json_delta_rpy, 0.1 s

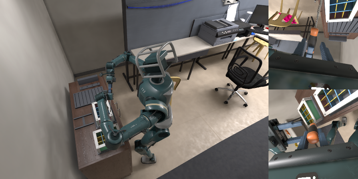R 390 -33 1118, 0 66 -75, 1 -75 -66, 29. L 392 19 1122, -3 -71 -70, 100 -2 -3, 46. Base. Camera 141 758 1975, 4 -69 -72, -100 -6 -1

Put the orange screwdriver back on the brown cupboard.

{"right": {"grip": 0.00}, "left": {"position": {"x": -0.6, "y": -7.7, "z": -7.7}}}
